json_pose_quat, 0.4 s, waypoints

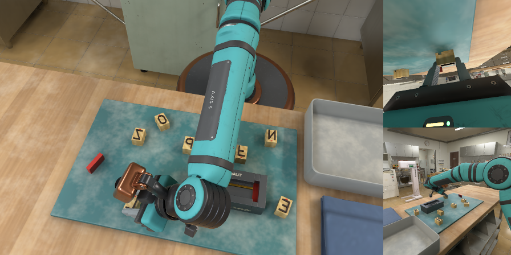R 862 -111 42, -3 -75 -66, 100 -4 -1, 39. Camera 1080 98 745, -54 -17 -82, -30 95 1
{"arm": {"position": [0.862, -0.111, 0.042], "rotation": [0.282, 0.656, 0.633, -0.298], "gripper": 0.039}}

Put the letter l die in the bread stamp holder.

{"arm": {"position": [0.858, -0.104, 0.070], "rotation": [0.279, 0.660, 0.630, -0.300], "gripper": 0.029}}
